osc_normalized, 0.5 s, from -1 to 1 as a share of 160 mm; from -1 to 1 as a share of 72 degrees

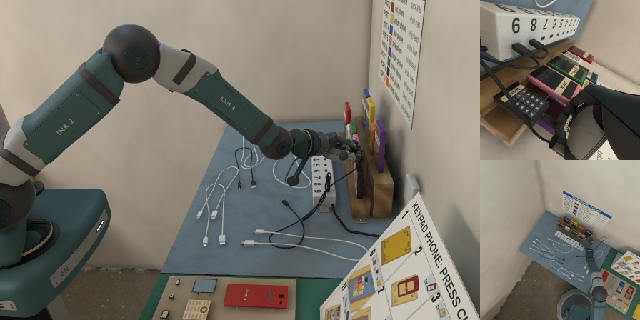R 720 373 152, 95 -12 -30, 10 99 -7, 0, tips 17 38 105, 19 53 108, 7 44 68. Base. Camera 601 -485 606, -19 87 -46, 98 16 -11

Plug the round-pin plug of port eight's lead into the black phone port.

[0.002, -0.003, -0.042, 0.000, 0.000, 0.000, 1.00, 0.002, 0.005, -0.006, 0.000, 0.000, 0.000, 0.001, 0.007, -0.023, 0.000, 0.000, 0.000]
